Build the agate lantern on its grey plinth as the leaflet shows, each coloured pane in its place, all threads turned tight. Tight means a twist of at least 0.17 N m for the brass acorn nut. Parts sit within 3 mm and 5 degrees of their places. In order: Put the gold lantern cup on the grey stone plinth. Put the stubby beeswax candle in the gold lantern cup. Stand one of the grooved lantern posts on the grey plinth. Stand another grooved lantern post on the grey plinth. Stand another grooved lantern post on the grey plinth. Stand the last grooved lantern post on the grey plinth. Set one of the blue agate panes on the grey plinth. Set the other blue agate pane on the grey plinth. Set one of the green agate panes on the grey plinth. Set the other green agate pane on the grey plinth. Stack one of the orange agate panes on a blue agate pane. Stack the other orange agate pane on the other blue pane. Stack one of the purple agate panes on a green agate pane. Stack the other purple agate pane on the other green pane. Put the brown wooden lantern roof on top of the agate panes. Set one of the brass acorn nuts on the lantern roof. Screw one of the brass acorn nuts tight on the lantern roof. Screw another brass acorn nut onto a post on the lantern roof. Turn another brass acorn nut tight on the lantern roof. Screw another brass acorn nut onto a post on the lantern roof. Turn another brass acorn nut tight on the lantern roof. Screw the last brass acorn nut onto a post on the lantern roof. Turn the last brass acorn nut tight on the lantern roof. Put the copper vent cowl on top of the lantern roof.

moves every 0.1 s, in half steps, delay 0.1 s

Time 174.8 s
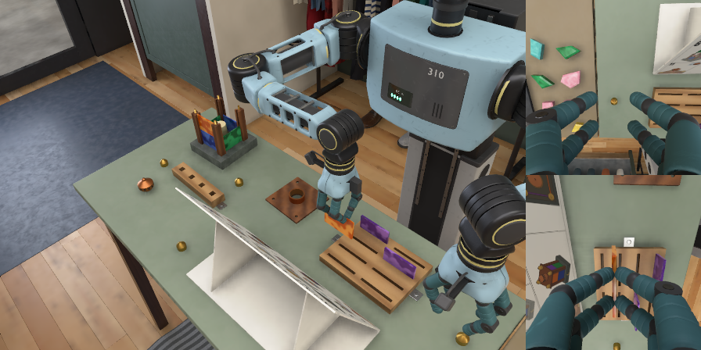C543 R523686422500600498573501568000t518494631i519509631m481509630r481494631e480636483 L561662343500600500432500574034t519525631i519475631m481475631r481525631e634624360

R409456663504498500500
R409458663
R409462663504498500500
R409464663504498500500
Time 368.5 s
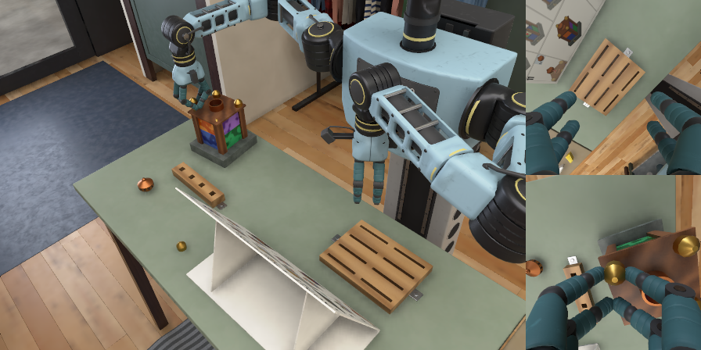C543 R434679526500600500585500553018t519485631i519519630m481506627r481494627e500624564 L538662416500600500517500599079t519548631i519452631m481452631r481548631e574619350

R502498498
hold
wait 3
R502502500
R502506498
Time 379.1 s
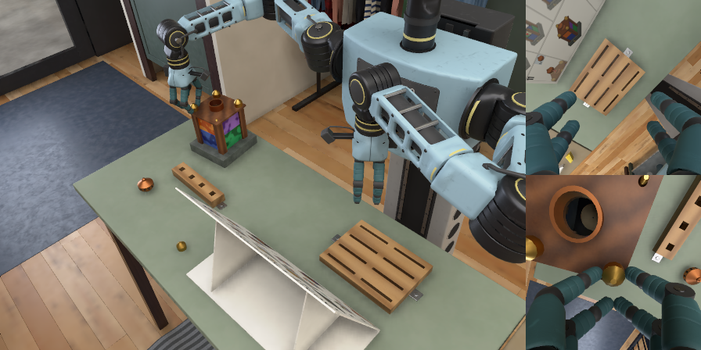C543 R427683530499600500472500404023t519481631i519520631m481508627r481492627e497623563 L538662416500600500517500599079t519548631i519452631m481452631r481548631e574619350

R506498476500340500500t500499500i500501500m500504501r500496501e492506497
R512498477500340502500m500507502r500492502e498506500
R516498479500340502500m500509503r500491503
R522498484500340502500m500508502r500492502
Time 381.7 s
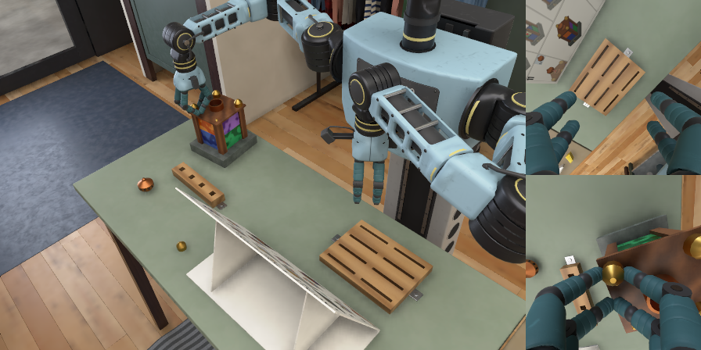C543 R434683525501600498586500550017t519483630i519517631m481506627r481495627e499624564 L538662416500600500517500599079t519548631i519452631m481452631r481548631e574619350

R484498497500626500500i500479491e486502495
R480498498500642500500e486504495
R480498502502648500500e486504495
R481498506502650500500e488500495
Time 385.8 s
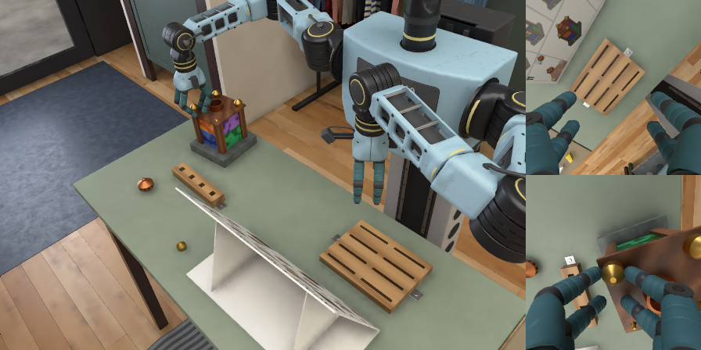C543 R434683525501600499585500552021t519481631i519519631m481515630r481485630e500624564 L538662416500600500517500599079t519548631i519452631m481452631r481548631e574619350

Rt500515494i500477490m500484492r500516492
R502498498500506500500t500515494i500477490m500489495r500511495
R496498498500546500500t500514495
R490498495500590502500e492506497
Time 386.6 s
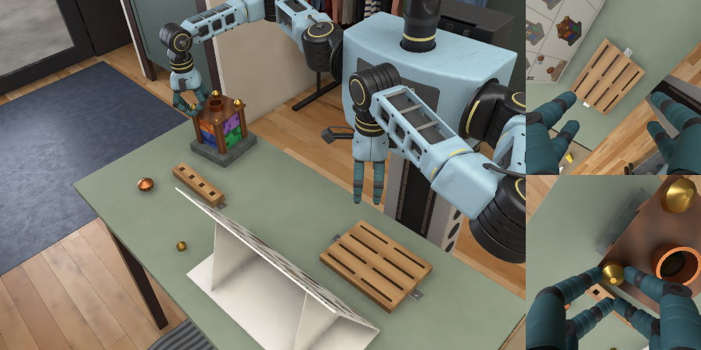C543 R431683524500600498599500486018t519483630i519517631m481506627r481494627e498624563 L538662416500600500517500599079t519548631i519452631m481452631r481548631e574619350

R483498513500650500500e494498497
R487498515500650500500e494502497
R490498519500650500500e500500500
R494498522502650500500
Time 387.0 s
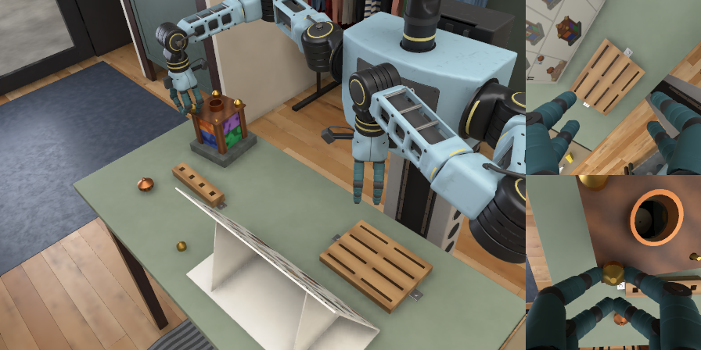C543 R428683526499600499556499417018t519483630i519517631m481506627r481494627e496624563 L538662416500600500517500599079t519548631i519452631m481452631r481548631e574619350

R500498522502650500500
R504498522502650500500e506498503
R508498521500652502500e512500505
R512498519500644502500e512500505
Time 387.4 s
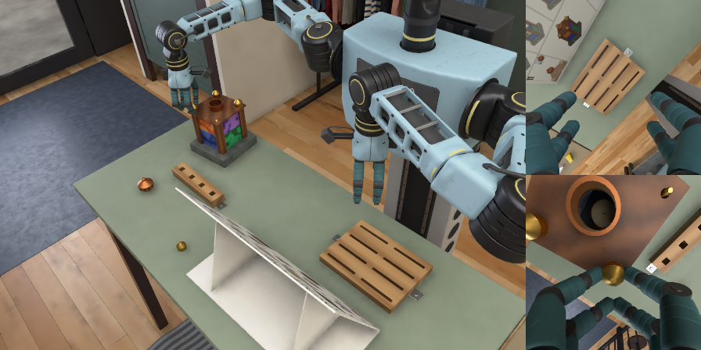C543 R427683530499600500476500403018t519483630i519517631m481506627r481494627e497623563 L538662416500600500517500599079t519548631i519452631m481452631r481548631e574619350

R511498515500604500500
R507498507500550500500t500511496i500482493m500494497r500506497
R500496496500476500500t500504499i500494498m500498499r500502499
R495496488500412500500t500499500i500501500m500501500r500499500
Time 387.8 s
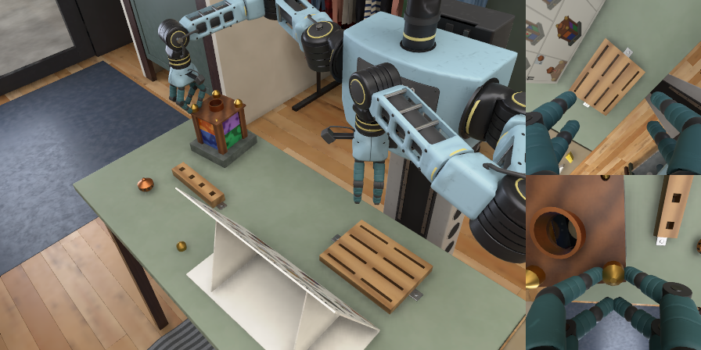C543 R428683532499600501431500427018t518483631i519517631m481506627r481494627e498623564 L538662416500600500517500599079t519548631i519452631m481452631r481548631e574619350

R494496481500368500500t500497500i500503500m500503500r500497500e486506495
R496498478500348500500t500497500i500503500m500504500r500496500e486508495
R502498476500342500500m500503500r500497500e492508497
R508498477500340500500m500505501r500495501e492508497
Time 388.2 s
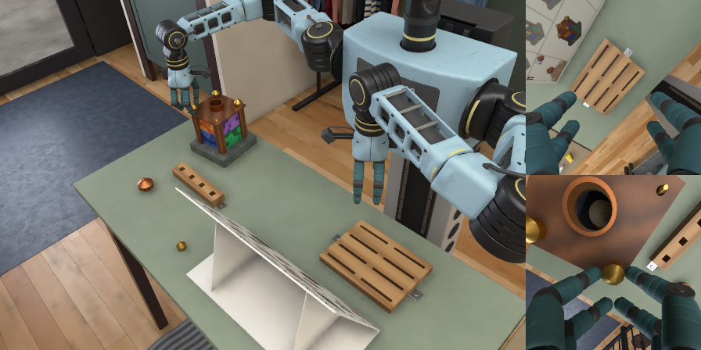C543 R427683529499600500493500400025t519479631i519521631m481509627r481491627e497623563 L538662416500600500517500599079t519548631i519452631m481452631r481548631e574619350

R512498477500340502500m500507503r500492503
R516498479500340502500m500509503r500491503
R522498484500340502500m500508503r500492503
R523498488500340500500m500506502e510502505
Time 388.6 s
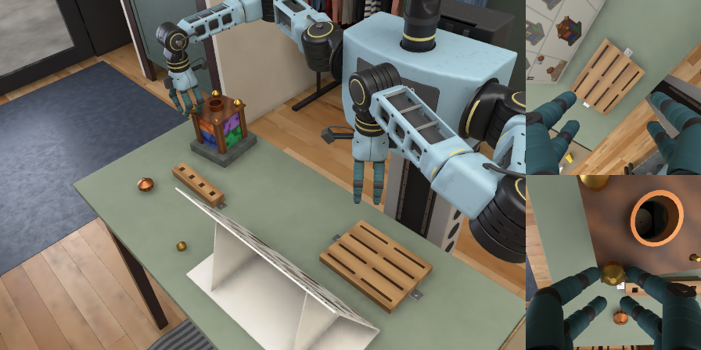C543 R428683526499600498573500432026t519479631i519522631m481516629r481483629e496624563 L538662416500600500517500599079t519548631i519452631m481452631r481548631e574619350

R527498492500340500500r500497501e512502505
R526500496500342500500r500498501e512502505
R524500502500360500500e512502505
R520498504500386500500m500501500e512500505
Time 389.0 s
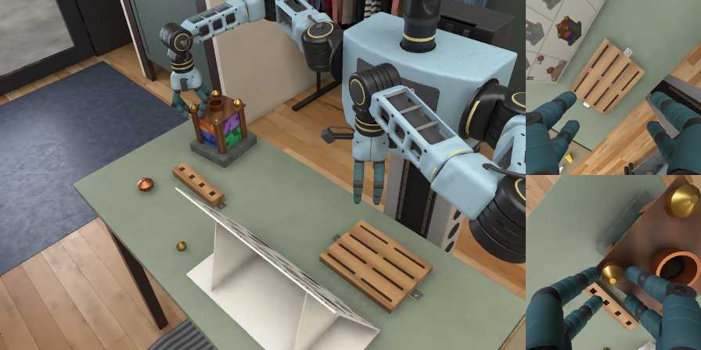C543 R432683524500600498599500513026t519479631i519522631m481521631r481479631e498624564 L538662416500600500517500599079t519548631i519452631m481452631r481548631e574619350

R514498503500426500500e506502503
hold
hold
hold
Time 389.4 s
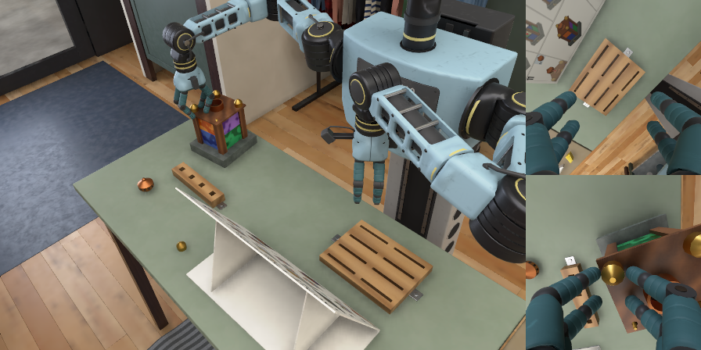C543 R434683525501600499586500552026t519479631i519522631m481521631r481479631e500624564 L538662416500600500517500599079t519548631i519452631m481452631r481548631e574619350

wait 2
Rt500504500i500494500m500495500r500506500
hold
Rt500504500i500494500r500506500
Rt500501500i500498499r500501499
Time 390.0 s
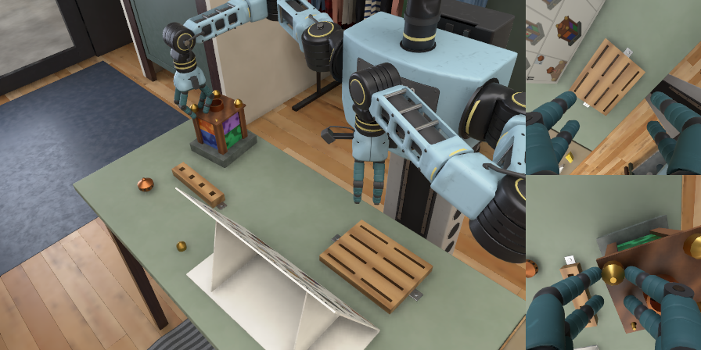C543 R434683525501600499585500552022t519481631i519519632m481519631r481482631e500624564 L538662416500600500517500599079t519548631i519452631m481452631r481548631e574619350

Rt500505498i500490496m500493498r500508497
Rt500511496i500482493m500486495r500515494
R502498500500508500500t500514494i500477490m500481491r500519491
R496498498500546500500m500486493
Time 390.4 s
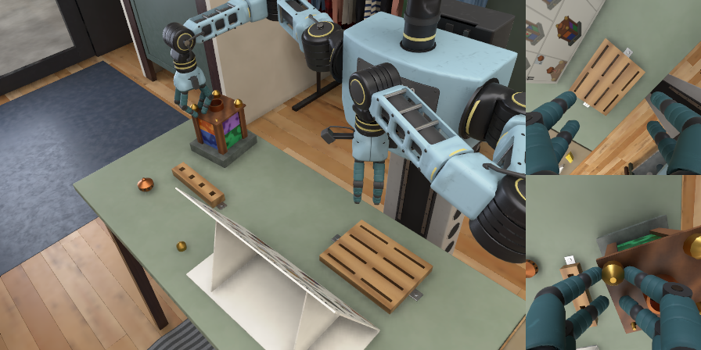C543 R434683525501600499585500552019t519482631i519518631m481512629r481490629e500624564 L538662416500600500517500599079t519548631i519452631m481452631r481548631e574619350

R488498495500590500500t500514495i500477490m500490495r500510495
R482498494500626502500
R480498498500642502500e486504495
R480498502500648500500
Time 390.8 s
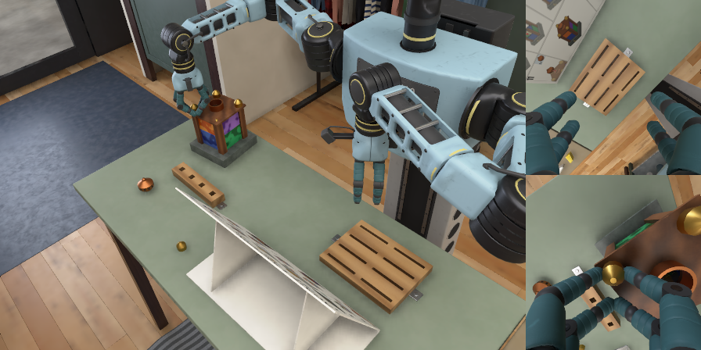C543 R432683524501600498599500516018t518483630i519517631m481507627r481495627e498624564 L538662416500600500517500599079t519548631i519452631m481452631r481548631e574619350

R481498506500650500500
R483498513500650500500
R487498515502650500500e494500497
R490498519500650500500e500500500
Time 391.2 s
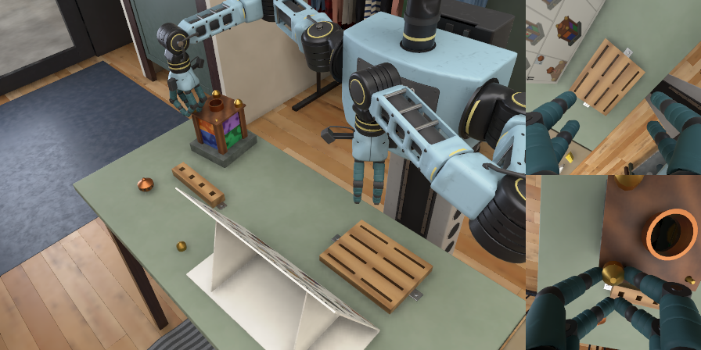C543 R429684525499600498579499439018t518483630i519517631m481507627r481495627e496624563 L538662416500600500517500599079t519548631i519452631m481452631r481548631e574619350

R494498522500650500500e500502500
R500498522500650500500e506498503
R504496522502650500500e506498503
R508496521502650500500e512496505
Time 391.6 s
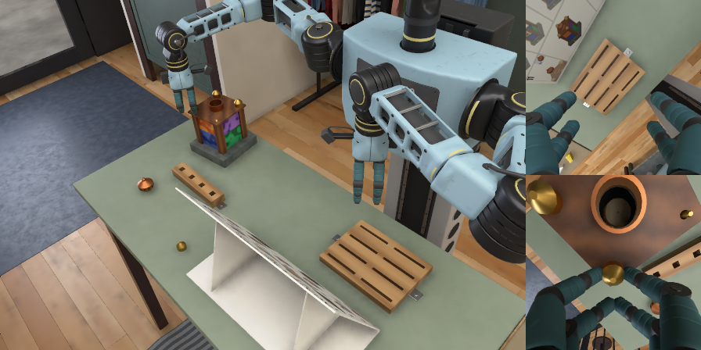C543 R427684529499600499507499400018t518483630i519517631m481507627r481495627e496624563 L538662416500600500517500599079t519548631i519452631m481452631r481548631e574619350

R512496519502644500500e508494503
R511496513500604500500e508496503
R507496507500552500500t500511496i500483493m500493496r500507496
R500496496500476500500t500504499i500494498m500497499r500502499
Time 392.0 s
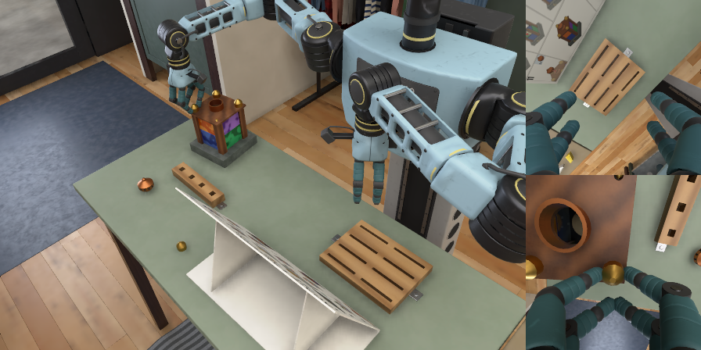C543 R428684532499600501436500423018t518483631i519517631m481507627r481495627e498623563 L538662416500600500517500599079t519548631i519452631m481452631r481548631e574619350

R495496488500412500500t500499500i500501500m500501500r500499500
R494496481500368500500t500497500i500503500m500503500r500497500
R496496478500348500500t500496500i500504500m500504500r500496500e490508497
R502498476500342500500r500497500e490512497
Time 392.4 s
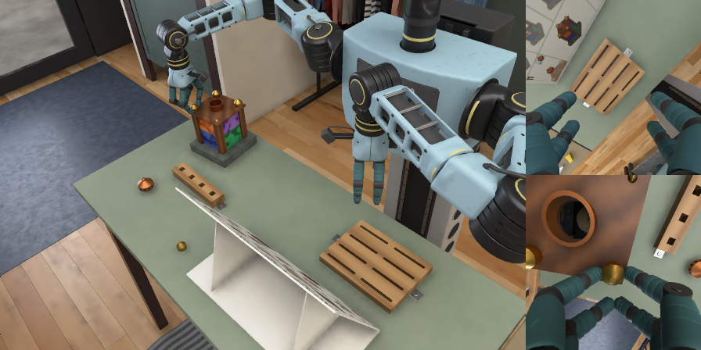C543 R427683530499600501472500404023t519480631i519519631m481509627r481493627e497623563 L538662416500600500517500599079t519548631i519452631m481452631r481548631e574619350

R506498476500340500500
R512500477500340500500t500501500m500506502r500493502
R516498479500340500500t500501500m500508503r500491503
R522498482500340500500m500508503r500490503e504504502
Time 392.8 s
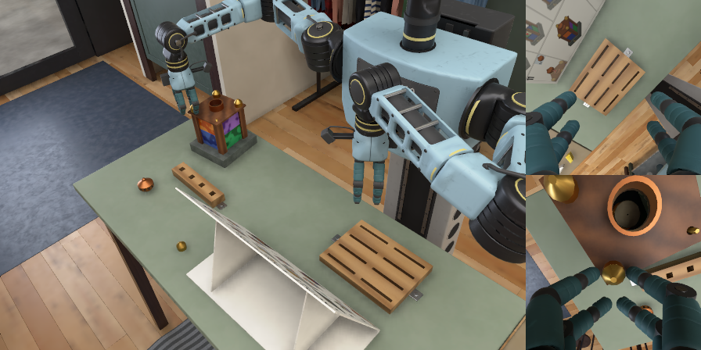C543 R427683527499600499547500412027t519478631i519522631m481512628r481490627e496624563 L538662416500600500517500599079t519548631i519452631m481452631r481548631e574619350

R525498488500340500500m500506502r500493502e510504505
R527498492500340500500t500499500m500504501r500495501e512502505
R526500498500342500500r500497501e512502505
R524500502498360500500
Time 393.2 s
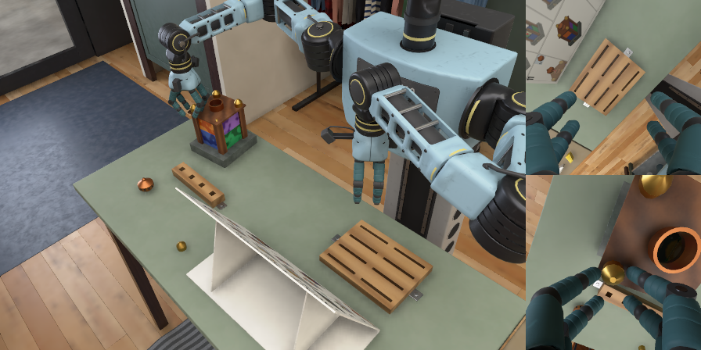C543 R431683524500600499598500481027t519479631i519522631m481520631r481481630e497624563 L538662416500600500517500599079t519548631i519452631m481452631r481548631e574619350

R520498504498386500500
R514498503500426500500m500501500
hold
hold
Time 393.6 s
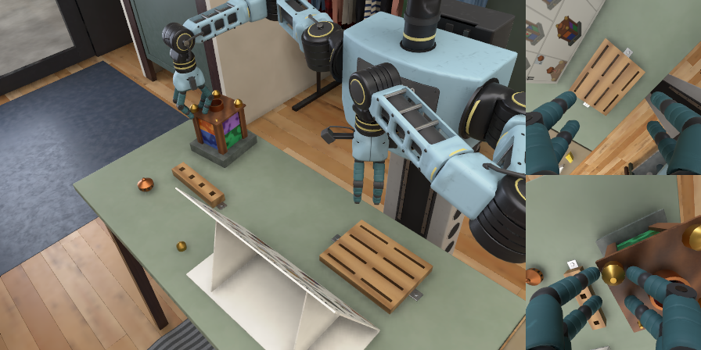C543 R434683525501600498588500547027t519478631i519522631m481521631r481479631e499624564 L538662416500600500517500599079t519548631i519452631m481452631r481548631e574619350

hold
hold
hold
Rt500504500i500494500m500496500r500505500
hold
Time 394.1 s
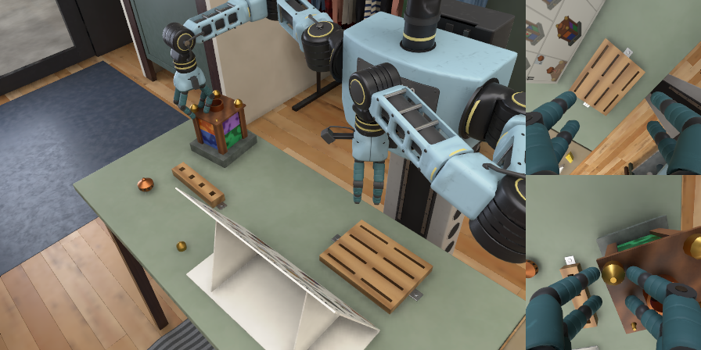C543 R434683525501600499585500552027t519478631i519522631m481521631r481479631e499624564 L538662416500600500517500599079t519548631i519452631m481452631r481548631e574619350

Rt500504500i500494500m500496500r500505500
Rt500499500i500499499m500496500r500504500
Rt500503499i500494498m500497499r500504499
Rt500508497i500486495m500490496r500511496
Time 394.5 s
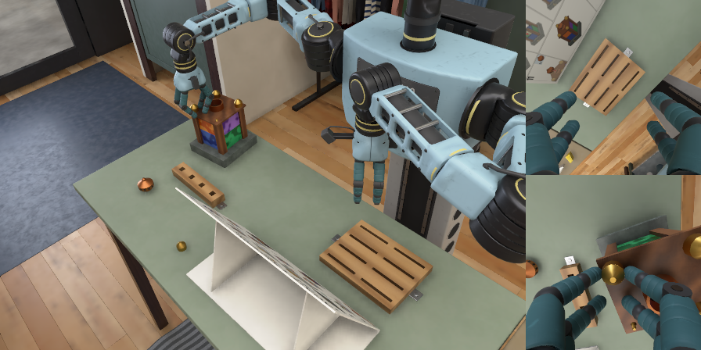C543 R434683525501600499585500552022t519480631i519519632m481517631r481484631e500624564 L538662416500600500517500599079t519548631i519452631m481452631r481548631e574619350

Rt500513495i500479491m500483493r500517492
Rt500514495i500477490m500483492r500517492
R502498498500506500500i500477490m500488495
R496498498500546500500r500509496
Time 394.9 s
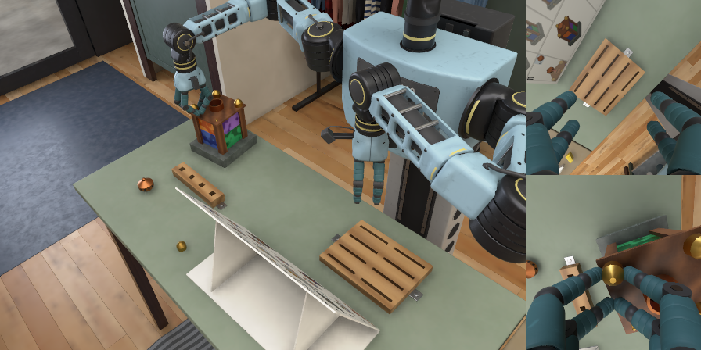C543 R434683525501600499585500552018t519483630i519517631m481507627r481495627e499624564 L538662416500600500517500599079t519548631i519452631m481452631r481548631e574619350

R488498495500590500500e490506497
R482498496500626502500
R480498498500642502500
R480498502500648502500
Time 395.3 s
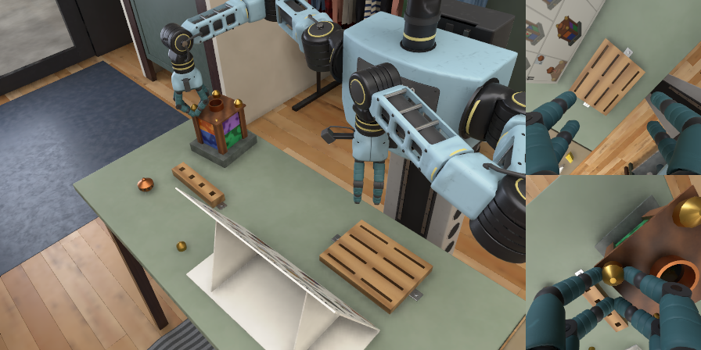C543 R432684524500600498600500506018t518483630i519517631m481507627r481495627e498624564 L538662416500600500517500599079t519548631i519452631m481452631r481548631e574619350

R481498506500650500500e488500495
R483496513500650500500e494502497
R487496515500650500500e494502497
R490496519500650500500e500500500
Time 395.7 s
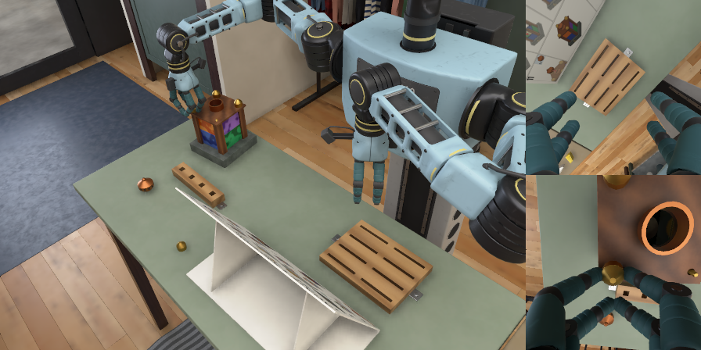C543 R428684526499600499572500431018t518483630i519517631m481507627r481495627e496624563 L538662416500600500517500599079t519548631i519452631m481452631r481548631e574619350

R494498522500650500500e500498500
R500498522502650500500e506496503
R504496522502650500500e506498503
R508496521502650500500
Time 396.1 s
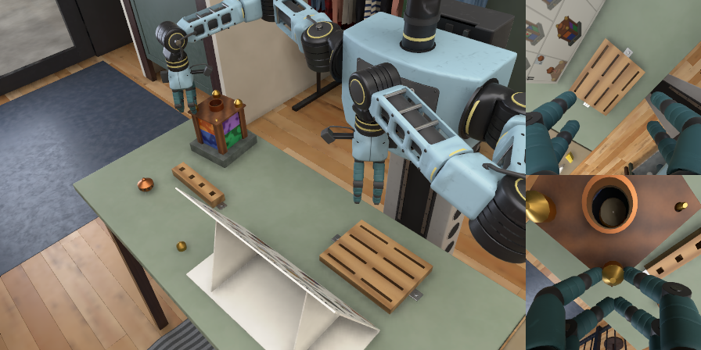C543 R427684529499600500497500400018t518483630i519517631m481507627r481495627e496624563 L538662416500600500517500599079t519548631i519452631m481452631r481548631e574619350

R512496519500644500500
R511496513500604500500
R507496507500552500500t500510497i500483494m500493497r500507497
R500496496500476500500t500503499i500494498m500498499r500502499
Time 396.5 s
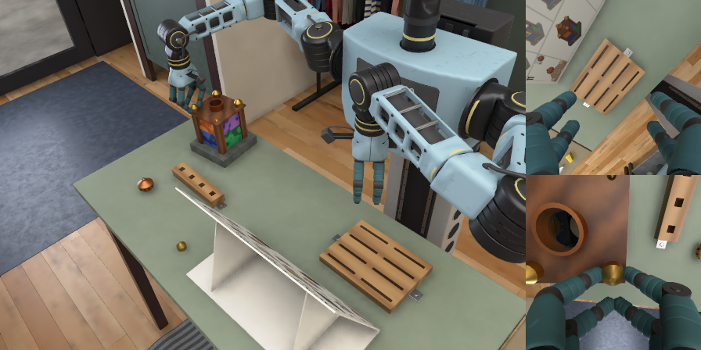C543 R428684532499600501432500426018t518482630i519516631m481507627r481495627e498623563 L538662416500600500517500599079t519548631i519452631m481452631r481548631e574619350

R495496488500410500500t500499500i500501500m500501500r500499500e492504497
R496496482500368500500t500497500i500503500m500503500r500497500e486508495
R498496478500348500500t500497500i500503500m500503500r500497500e490512497
R502498476500342500500
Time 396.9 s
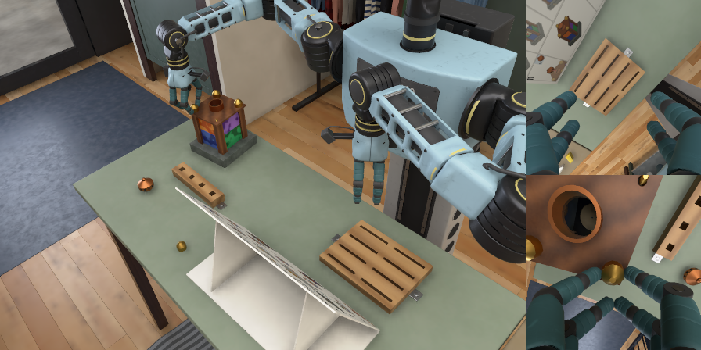C543 R427683530499600500482500402024t518479631i519520632m481509628r481492627e497624563 L538662416500600500517500599079t519548631i519452631m481452631r481548631e574619350

R506498476500340500500m500505501r500495501
R512498477500340500500t500501500m500508502r500491502
R516498479500340502500i500501500m500509503r500490503e500502500
R522498484500340502500t500500501m500508502r500491502e506504503
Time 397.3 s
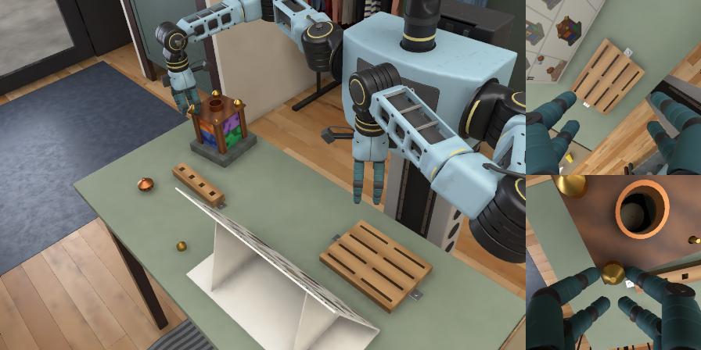C543 R428683526499600499557500417026t518479631i519521631m481514629r481487629e496624563 L538662416500600500517500599079t519548631i519452631m481452631r481548631e574619350

R523498488500340500500m500505502r500494502e510504505
R527500492500340500500t500499500m500503501r500496501e510506505
R526500498500342500500
R524500502500360500500
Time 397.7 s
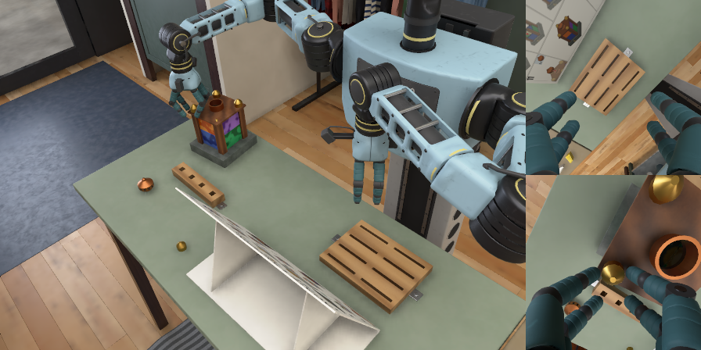C543 R431683524500600498600500492027t518478631i519521632m481520631r481480631e497624563 L538662416500600500517500599079t519548631i519452631m481452631r481548631e574619350

R520498504500386500500m500501500
R514498503500426500500
hold
hold
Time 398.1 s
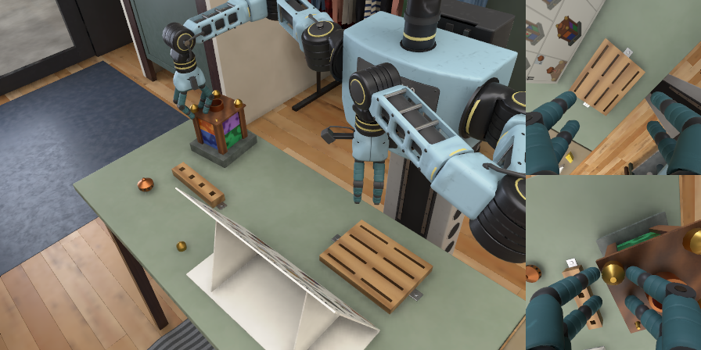C543 R434683525501600499586500551027t518478631i519521632m481521631r481479631e500624564 L538662416500600500517500599079t519548631i519452631m481452631r481548631e574619350

hold
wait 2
Rt500505500i500494499m500495500r500504500
hold
Rr500504500
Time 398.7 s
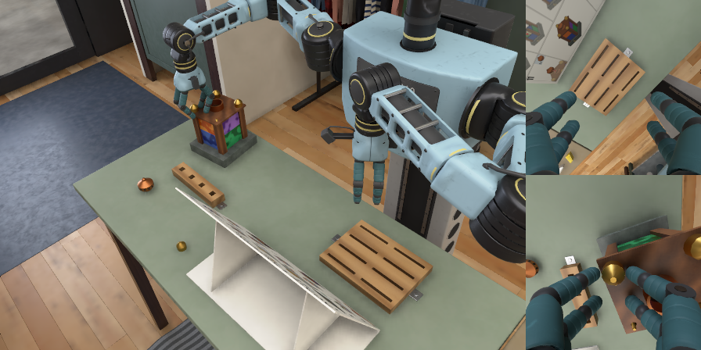C543 R434683525501600499585500553026t518479631i519521631m481521631r481479631e500624564 L538662416500600500517500599079t519548631i519452631m481452631r481548631e574619350

Rt500499500i500499500m500496500r500504500
Rt500505498i500491497m500494498r500506498
Rt500511496i500483494m500487495r500513495
R502498498500508500500t500515494i500478490m500482491r500518491
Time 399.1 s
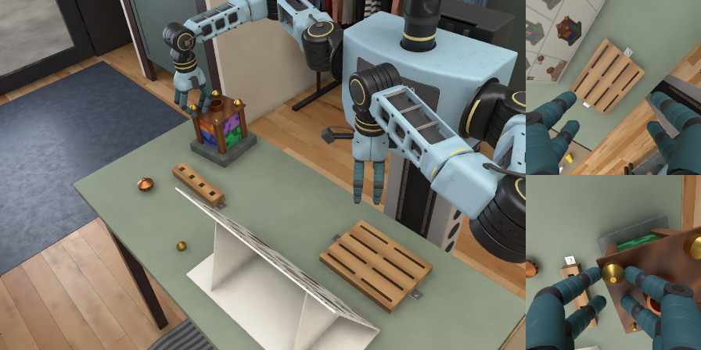C543 R434683525501600499585500552022t518481631i519519631m481515631r481485631e500624564 L538662416500600500517500599079t519548631i519452631m481452631r481548631e574619350

R496498498500546500500m500485493r500515493
R488498495500590500500t500514495i500478491e486506495
R484498497500626500500e486506495
R480498498500642500500e486504495
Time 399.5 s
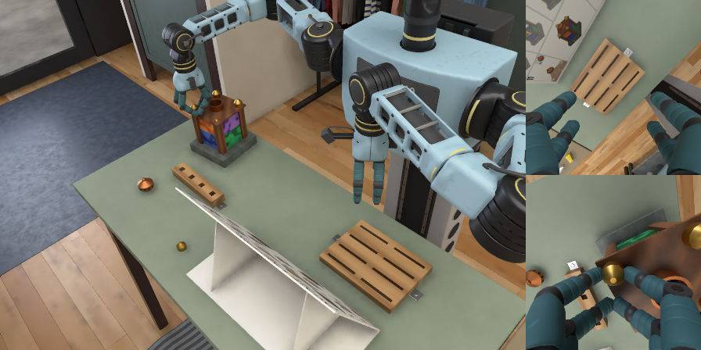C543 R433684525501600498594500534018t518483630i519517631m481506627r481494626e499624564 L538662416500600500517500599079t519548631i519452631m481452631r481548631e574619350

R480498502500648500500e488498495
R481496506500650500500e488500495
R485496513500650500500e494500497
R487496515500650500500e494500497
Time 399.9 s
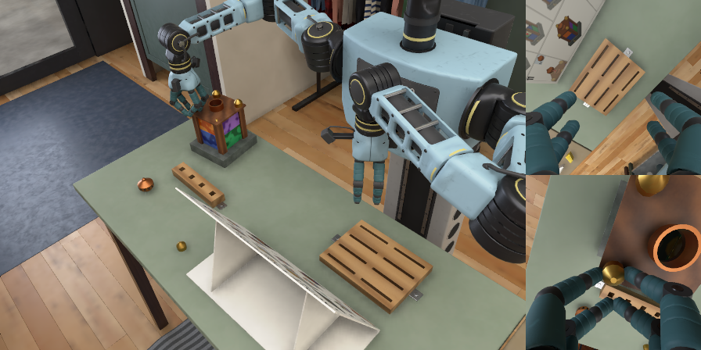C543 R429684525500600498590499456018t518483630i519518631m481506627r481494627e497624563 L538662416500600500517500599079t519548631i519452631m481452631r481548631e574619350

R490498519502650500500e494500497
R494498520502650500500
R500496522502650500500
R504496522500650500500
